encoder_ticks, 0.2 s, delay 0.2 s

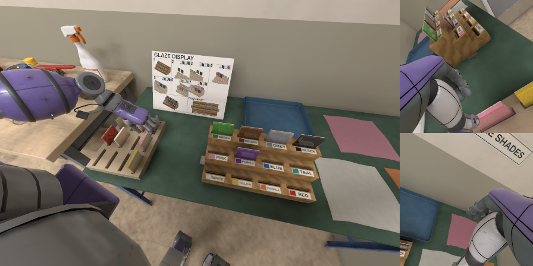R joints 132 52 -57 88 -102 108 -149, 501 -288 542, 0 0 -100, 100 0 0, 96, tips 15 -12 123, 21 106 124, 4 106 125, -13 107 122. L joints 129 102 -126 107 118 -57 -81, 330 394 121, 8 2 -100, -32 95 -1, 32, tips 15 -23 125, 21 -70 125, 4 -70 126, -13 -71 121. Torso joints 464. Base. Head 28 52. Camera 137 35 545, 54 29 -79, 47 -88 0
3546,2636,1397,3050,889,3279,358,96,15,-12,123,21,106,124,4,106,125,-13,107,122,3520,3206,616,3268,3396,1399,1121,32,15,-23,125,21,-70,125,4,-70,126,-13,-71,121,464,0,0,2048,2366,2640

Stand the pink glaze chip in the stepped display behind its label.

3546,2636,1398,3051,889,3280,358,96,15,-12,123,21,106,124,4,106,125,-13,107,122,3401,3154,619,3213,3469,1481,997,33,15,-23,125,21,-70,125,4,-70,126,-13,-71,121,464,0,0,2048,2364,2640
